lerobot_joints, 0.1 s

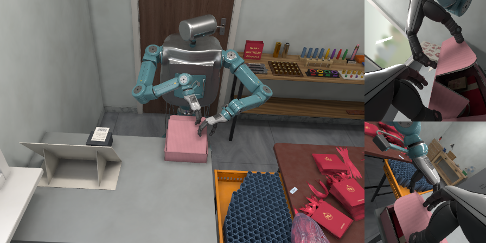R joints 77 12 -61 112 40 -98 51, 488 32 966, 3 1 -100, 89 46 4, 65, tips 15 7 124, 21 87 125, 4 87 125. L joints 68 45 -57 101 85 -45 -21, 568 97 926, 21 -32 -93, -43 82 -38, 64, tips 16 -7 124, 21 -86 125, 4 -87 125. Torso joints 235. Base. Camera 1804 -41 2041, -77 0 -64, -4 100 5
{"right_j1.pos": 77.2, "right_j2.pos": 11.7, "right_j3.pos": -60.6, "right_j4.pos": 112.1, "right_j5.pos": 40.5, "right_j6.pos": -97.9, "right_j7.pos": 51.0, "right_grip.pos": 68, "right_thumb_x.pos": 14.6, "right_thumb_y.pos": 6.6, "right_thumb_z.pos": 124.2, "right_index_x.pos": 20.6, "right_index_y.pos": 86.7, "right_index_z.pos": 125.4, "right_middle_x.pos": 3.9, "right_middle_y.pos": 86.8, "right_middle_z.pos": 125.3, "left_j1.pos": 67.9, "left_j2.pos": 44.5, "left_j3.pos": -56.8, "left_j4.pos": 101.1, "left_j5.pos": 84.6, "left_j6.pos": -44.8, "left_j7.pos": -20.7, "left_grip.pos": 67, "left_thumb_x.pos": 15.6, "left_thumb_y.pos": -7.0, "left_thumb_z.pos": 124.5, "left_index_x.pos": 21.1, "left_index_y.pos": -85.9, "left_index_z.pos": 125.4, "left_middle_x.pos": 4.2, "left_middle_y.pos": -86.9, "left_middle_z.pos": 125.0, "t1.pos": 235.0, "forward.pos": 0.0, "left.pos": 0.0, "turn_left.pos": 0.0}

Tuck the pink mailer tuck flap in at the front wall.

{"right_j1.pos": 79.8, "right_j2.pos": 9.9, "right_j3.pos": -63.9, "right_j4.pos": 107.9, "right_j5.pos": 42.3, "right_j6.pos": -95.8, "right_j7.pos": 52.7, "right_grip.pos": 67, "right_thumb_x.pos": 15.1, "right_thumb_y.pos": 7.0, "right_thumb_z.pos": 125.0, "right_index_x.pos": 20.9, "right_index_y.pos": 86.5, "right_index_z.pos": 125.5, "right_middle_x.pos": 3.9, "right_middle_y.pos": 87.0, "right_middle_z.pos": 125.3, "left_j1.pos": 74.5, "left_j2.pos": 35.0, "left_j3.pos": -59.5, "left_j4.pos": 85.0, "left_j5.pos": 89.2, "left_j6.pos": -52.9, "left_j7.pos": -36.4, "left_grip.pos": 67, "left_thumb_x.pos": 15.1, "left_thumb_y.pos": -7.0, "left_thumb_z.pos": 124.5, "left_index_x.pos": 21.2, "left_index_y.pos": -86.9, "left_index_z.pos": 125.4, "left_middle_x.pos": 3.7, "left_middle_y.pos": -87.3, "left_middle_z.pos": 124.9, "t1.pos": 234.8, "forward.pos": 0.0, "left.pos": 0.0, "turn_left.pos": 0.0}
